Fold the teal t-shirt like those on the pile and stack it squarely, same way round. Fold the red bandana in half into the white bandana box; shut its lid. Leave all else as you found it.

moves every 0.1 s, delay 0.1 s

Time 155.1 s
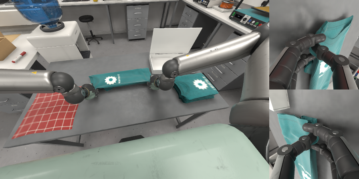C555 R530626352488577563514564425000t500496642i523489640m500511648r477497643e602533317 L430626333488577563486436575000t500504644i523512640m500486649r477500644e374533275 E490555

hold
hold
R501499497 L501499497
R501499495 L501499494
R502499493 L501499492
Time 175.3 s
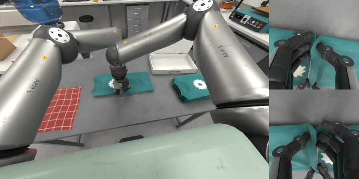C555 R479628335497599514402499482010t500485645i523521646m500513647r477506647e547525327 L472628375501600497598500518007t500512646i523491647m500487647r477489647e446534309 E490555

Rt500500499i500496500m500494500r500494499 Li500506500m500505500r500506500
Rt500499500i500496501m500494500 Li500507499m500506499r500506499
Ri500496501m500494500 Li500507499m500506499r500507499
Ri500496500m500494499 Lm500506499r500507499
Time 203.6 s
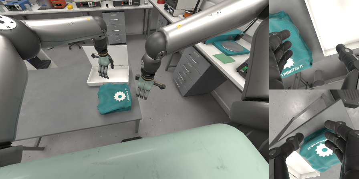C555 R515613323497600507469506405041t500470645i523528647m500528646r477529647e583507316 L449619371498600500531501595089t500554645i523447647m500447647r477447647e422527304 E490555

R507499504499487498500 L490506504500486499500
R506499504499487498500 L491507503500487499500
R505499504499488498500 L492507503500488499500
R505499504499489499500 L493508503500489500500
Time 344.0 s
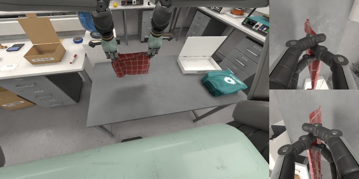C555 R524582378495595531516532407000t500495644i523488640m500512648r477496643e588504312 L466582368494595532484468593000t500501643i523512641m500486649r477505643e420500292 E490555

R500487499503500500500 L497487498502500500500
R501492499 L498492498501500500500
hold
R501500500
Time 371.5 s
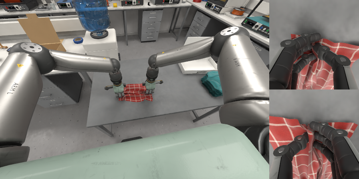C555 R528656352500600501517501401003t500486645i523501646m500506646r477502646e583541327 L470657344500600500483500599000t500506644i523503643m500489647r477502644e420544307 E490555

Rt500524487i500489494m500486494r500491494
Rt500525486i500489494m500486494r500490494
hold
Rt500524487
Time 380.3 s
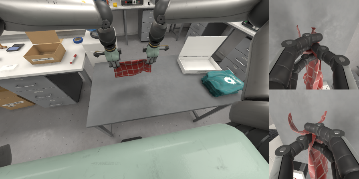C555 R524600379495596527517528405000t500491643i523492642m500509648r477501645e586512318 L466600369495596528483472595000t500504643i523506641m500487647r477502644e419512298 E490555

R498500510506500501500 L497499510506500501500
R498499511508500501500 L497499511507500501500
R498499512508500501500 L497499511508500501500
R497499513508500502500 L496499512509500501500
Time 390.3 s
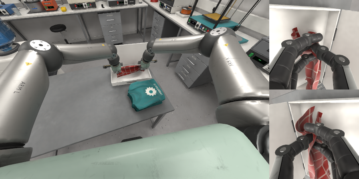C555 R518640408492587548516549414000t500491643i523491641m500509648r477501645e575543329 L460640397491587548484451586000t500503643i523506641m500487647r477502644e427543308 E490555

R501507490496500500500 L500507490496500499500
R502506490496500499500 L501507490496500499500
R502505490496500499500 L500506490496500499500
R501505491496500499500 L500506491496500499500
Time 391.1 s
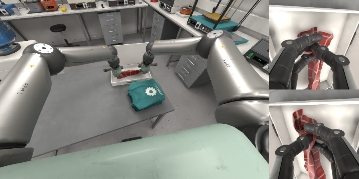C555 R519646400493592538517538409000t500491643i523491641m500509648r477501645e574544329 L462646390493593537484462591000t500503643i523506641m500487647r477502644e428546308 E490555

R501503493496501500500 L500503493496500499500
R501503493496500500500m500482492 L499503493496499499500
R501502494496500499500 L500503493497499499500
R501502494496500499500 L500502493497500499500
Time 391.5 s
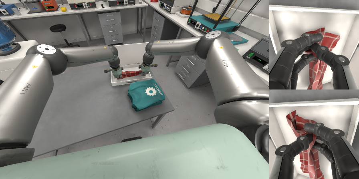C555 R520648398494595532517532407000t500491643i523491641m500509648r477501645e572545329 L462648387494595532483468593000t500503643i523506641m500487648r477502644e429547308 E490555

R501502494497500499500 L499502494497500500500
R501501495497500499500 L500502495497500500500
R501500497 L500500496
L499499497499500500500
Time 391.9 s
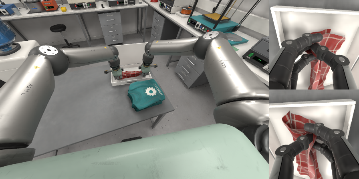C555 R520649396495596527517528405000t500492643i523491641m500509648r477501645e571545329 L462649385495596528483472594000t500503643i523506641m500487648r477502644e430547308 E490555

hold
hold
hold
R500494499502500501500 L499494499502500500500
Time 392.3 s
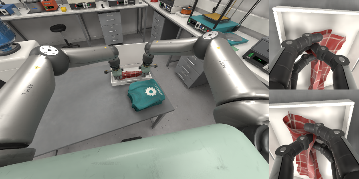C555 R520649396495596527517527405000t500492643i523491641m500509648r477501645e571546329 L462649385495596527483472595000t500503643i523506641m500487648r477502644e430547308 E490555

R500489499505500501500e505493499 L499489499505500500500
R500485499506500501500 L499485500507500501500
R499483499507500501500 L499483500507500501500
R499482501508500502500 L499482501508499501500
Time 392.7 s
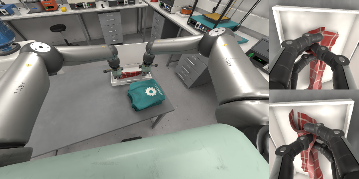C555 R520643396494593535517536408000t500492643i523491641m500509648r477501645e576541328 L462643386494593535483464592000t500503643i523506641m500487648r477502644e425543308 E490555

R500482503509500502500 L499482502509500501500
R500481504510500502500 L499481504510500502500e495489498
R499480505511500502500 L498480505510500502500e496489498
R499480506511500502500 L498480505511500502500e496490498
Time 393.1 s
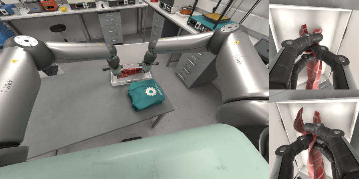C555 R520635399491587549516549414000t500492643i523491641m500509648r477501645e582538326 L462635388491587548485451586000t500503643i523506641m500487648r477502644e422538306 E490555

R498481506511500502500 L498481506511500502500
R498480508512500502500 L497480508512500502500t500481488
R498480510512500502500 L497481509512500501500
R498482512512500502500 L496482512512500502500
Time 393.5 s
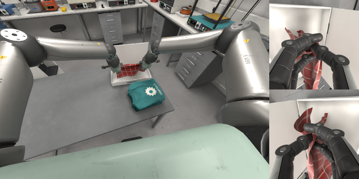C555 R519627403488577563514564424000t500492643i523491641m500509648r477501645e586536325 L461627392489577563486436576000t500503643i523506641m500487648r477502644e419534305 E490555

R497485512511500502500 L496485513511500502500
R497490514510500502500 L497490514510500501500
R497494515508500501500 L497494515508499501500
R497497516506500501500 L496497515506499501500
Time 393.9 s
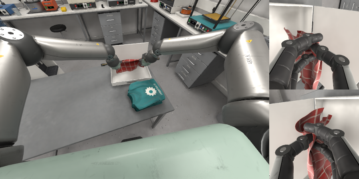C555 R518622410487567573512574434000t500492643i523491641m500509648r477501645e587537325 L460622399487567573488426566000t500503643i523506641m500487648r477502644e420534305 E490555

R496497516506500501500e490503504 L496498515506500501500
R497498514505500501500 L496498514505500501500
R497498512503500501500 L497498512503500500500
R498499507 L498499507
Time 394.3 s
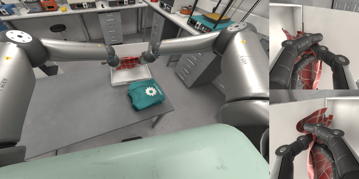C555 R516621417486562577511578439000t500492643i523491641m500509648r477501645e584538326 L459621406486562577489421561000t500503643i523506641m500487648r477502644e421536306 E490555

R499499501501500500500
R500499499
hold
hold
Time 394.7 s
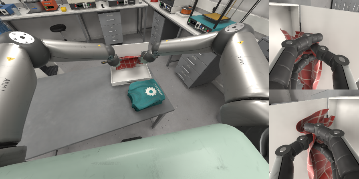C555 R516621417486562578511579439000t500492643i523491641m500509648r477501645e584538326 L459621407486562577489421561000t500503643i523506641m500487648r477502644e421536306 E490555

hold
L499499499
hold
hold
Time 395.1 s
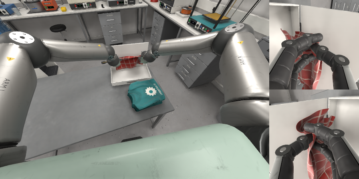C555 R516622417486562577511579439000t500492643i523491641m500509648r477501645e584538326 L458622407486562577489421561000t500503643i523506641m500487648r477502644e421536306 E490555

hold
hold
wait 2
R500502499 L499500500
R500504499 L499501502
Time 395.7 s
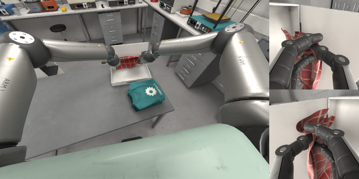C555 R516622417486562578511579439000t500492643i523491641m500509648r477501645e584539326 L458622407486562577489421561000t500503643i523506641m500487648r477502644e422537306 E490555

R500506499 L498502503
R500507500 L498502503
R499507501 L498502504
R499506502 L498502504
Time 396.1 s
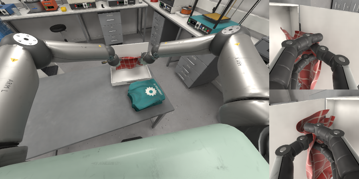C555 R516625418486562577511579439000t500492643i523491641m500509648r477501645e583541326 L458623409486562577489421561000t500503643i523506641m500487648r477502644e423538306 E490555

R499506503 L498502505501500500500
R499505504 L498502506
R499503507 L498501506
R498502510 L498501506
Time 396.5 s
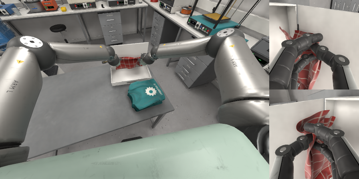C555 R516628421486562577511579439000t500492643i523491641m500509648r477501645e581543327 L458624412486561578489421560000t500503643i523506641m500487648r477502644e424540307 E490555

R498503507 L498502504
R499504502 L499503501
R501504497 L500505495e497510500
R501504493 L500506490e493511500
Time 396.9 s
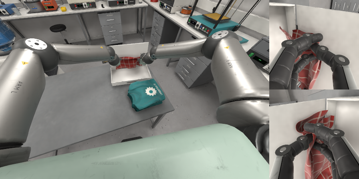C555 R515630422486562577511579439000t500492643i523491641m500509648r477501645e579545328 L458626413486561578489421560000t500503643i523506641m500487648r477502644e424543307 E490555

R501505491 L500508489
R501506491e503508499 L500508490
R501506492e505512500 L501509490
R502506492e505511499 L501509490
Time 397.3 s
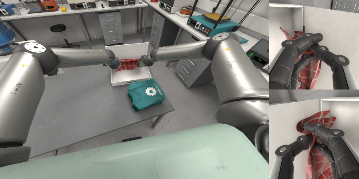C555 R516633419486562577511579439000t500492643i523491641m500509648r477501645e581547327 L458631409486561578489421560000t500503643i523506641m500487648r477502644e422545307 E490555

R502505492 L501508490
R501506491 L501508490
R501505492 L500507491
R501505493 L500507492
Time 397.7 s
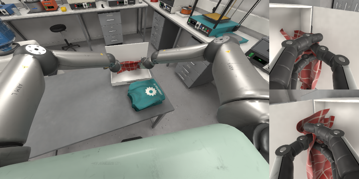C555 R516636416486562577511579439000t500492643i523491641m500509648r477501645e583549327 L459634405486561578489421560000t500503643i523506641m500487648r477502644e421546307 E490555

R501504494 L500506493
R501503494 L500505494
R500501496
R500500498 L499500497
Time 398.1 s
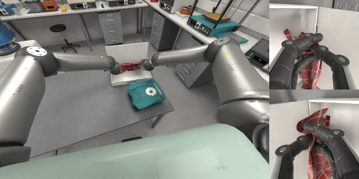C555 R517638414486562578511579439000t500492643i523491641m500509648r477501645e584549327 L459637403486561578489421560000t500503643i523506641m500487648r477502644e421547307 E490555

hold
L499499499
hold
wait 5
R501497493 L500496493
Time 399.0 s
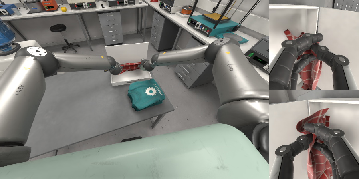C555 R517638414486562578511579439000t500492643i523491641m500509648r477501645e584549327 L459637403486561578489421560000t500503643i523506641m500487648r477502644e421547307 E490555

R503496487 L500494486
R504496482 L501494481
R505498480 L501496479
R505501479499500500500 L502499479499500500500
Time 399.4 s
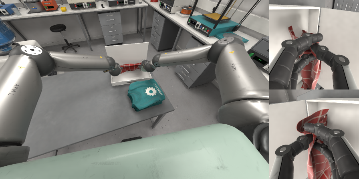C555 R518637409486561578511579440000t500492643i523491641m500509648r477501645e588548325 L460635398486561578489421560000t500503643i523506641m500487648r477502644e417545306 E490555

R505503478 L502504478498500500500e497499498
R505504479498500499500 L502507478e499501501
R504505481 L501507481499499500500
R503505484499501500500 L501507484498499499500
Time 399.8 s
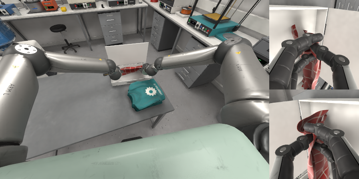C555 R520638400486563576512577438000t500492643i523491641m500509648r477501645e592548324 L461637389486563577489422562000t500503643i523506641m500487648r477502644e416545305 E490555

R503505487499501500500 L501507487
R502503492 L499504492
hold
hold
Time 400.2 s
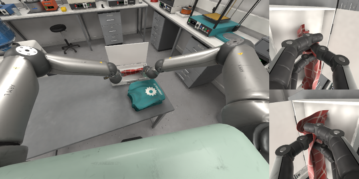C555 R520640396486564576511577437000t500492643i523491641m500509648r477501645e593549323 L462639385486564576488423563000t500503643i523506641m500487648r477502644e415546305 E490555

hold
hold
hold
R501500496497500499500 L499500496497500500500
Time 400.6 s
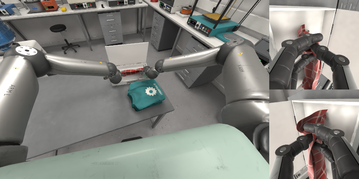C555 R520640396486564576511577437000t500492643i523491641m500509648r477501645e593549323 L462639385486564576488423563000t500503643i523506641m500487648r477502644e415546305 E490555

R502501493494500499500 L500501492493500499500
R502501491491500498500 L500502490491500498500
R502502489489500498500e495495503 L500503490489500498500
R502503490488501498500e491493503 L499503491488500498500
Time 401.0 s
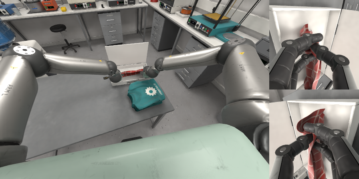C555 R521641393487571569513570430000t500492643i523491641m500509648r477501645e593547323 L463641381488572569487430570000t500503643i523506641m500487648r477502644e414545305 E490555

R503504492487501498500 L500504492487500498500
R502503494488500498500 L499505493488500498500
R502503495490500498500 L500504495490500498500
R502502496494501498500
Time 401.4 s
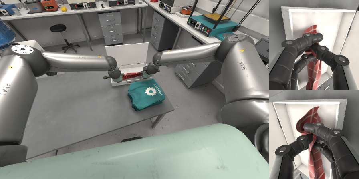C555 R521643390489583555515556419000t500492643i523491641m500509648r477501645e590545324 L463643378490583555485444582000t500503643i523506641m500487648r477502644e415545305 E490555

R501500498
L498499498
hold
hold
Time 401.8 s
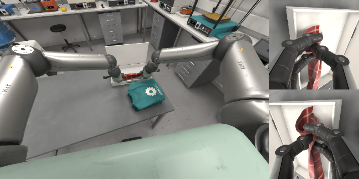C555 R522643389491585552515553417000t500492643i523491641m500509648r477501645e589545325 L463644378491584553485446583000t500503643i523506641m500487648r477502644e415545305 E490555

R501498499 L498498499
R501493500500500500500 L498493500
R501486501 L498486501
R500481502501500500500 L498480503501499501500
R499478504502500500500 L498478504
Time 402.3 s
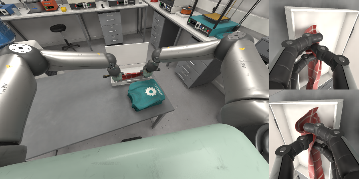C555 R522640390490584553515554417000t500492643i523491641m500509648r477501645e590543324 L463640378491584553485446583000t500503643i523506641m500487648r477502644e415543305 E490555

R500478507 L497478506501500500500
R499478509501500500500 L497476510502500500500
R498478512502501500500 L496477513
R498479516 L496477516502500500500
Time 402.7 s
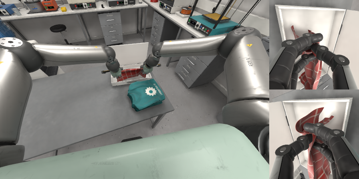C555 R521631393490583555516556418000t500492643i523491641m500509648r477501645e590539324 L463630382490583555485444582000t500503643i523506641m500487648r477502644e415538304 E490555

R497481521501500500500 L495478520
R496483525501500500500 L494480524501500500500e511493503
R496488527 L493485527e513495503
R496493527501500501500 L493492528
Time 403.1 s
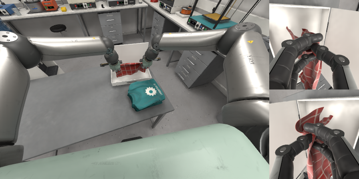C555 R519623403490582556515557419000t500492643i523491641m500509648r477501645e585537326 L461622392490582556485443581000t500503643i523506641m500487648r477502644e418535305 E490555

R496498526 L494497527
R497501524e478502507 L494499525
R497502522e477503507 L494501523
R497503521e479508506 L494502521
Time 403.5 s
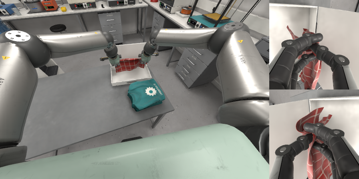C555 R517623414489582556515557419000t500492643i523491641m500509648r477501645e577538327 L459621404490582556485443581000t500503643i523506641m500487648r477502644e425537307 E490555

R497506518e480512506 L495504519
R498505515 L496504516
R499503508 L497502509
hold
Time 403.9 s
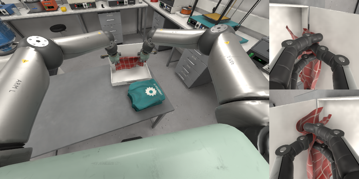C555 R516626421489582556515557419000t500492643i523491641m500509648r477501645e572541329 L457623411490582556485443581000t500503643i523506641m500487648r477502644e431541308 E490555

hold
hold
hold
hold
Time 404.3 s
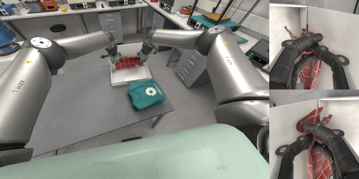C555 R515626422489582556515557419000t500492643i523491641m500509648r477501645e572541329 L457623412490582556485443581000t500503643i523506641m500487648r477502644e430541308 E490555

hold
hold
hold
hold
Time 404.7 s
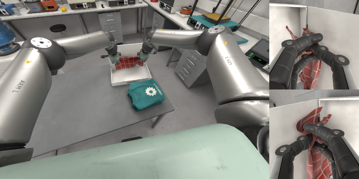C555 R515626422489582556515557419000t500492643i523491641m500509648r477501645e572541329 L457623412490582556485443581000t500503643i523506641m500487648r477502644e430541308 E490555

hold
hold
hold
hold
